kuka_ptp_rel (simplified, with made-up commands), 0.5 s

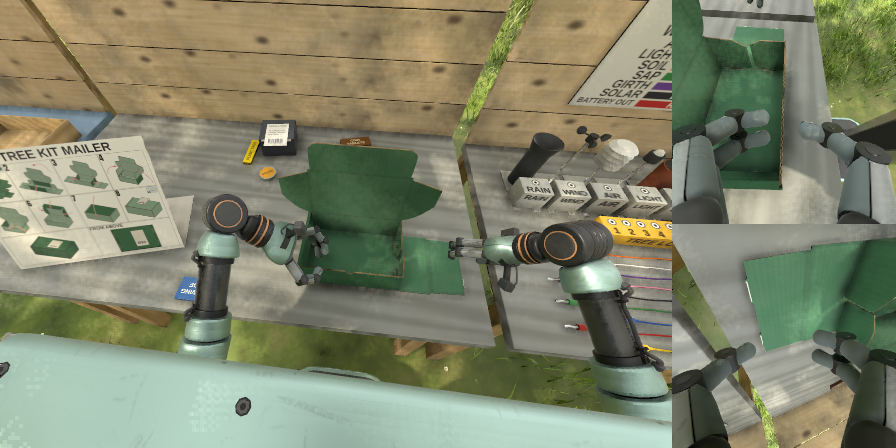R joints -3 36 120 51 -87 -67, 452 -272 79, 31 32 -89, 0 94 34, 59, tips 0 -39 138, 12 38 138, -12 38 138. L joints -2 1 123 53 -110 24, 376 68 117, 0 -74 -67, -100 0 0, 28, tips 0 23 130, 12 -22 130, -12 -22 130. Torso joints 711. Base. Head 7 56. Camera 123 9 660, 55 7 -83, 12 -99 0

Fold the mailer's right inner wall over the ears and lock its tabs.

R: GRIP(59.5)
L: PTP_REL {A1 -1.83, A2 -2.05, A3 -3.02, A4 -2.95, A5 2.67, A6 -4.28}
L: GRIP(27.3)
SET_base({forward 0.2, left 0.3, turn_left 0.02})
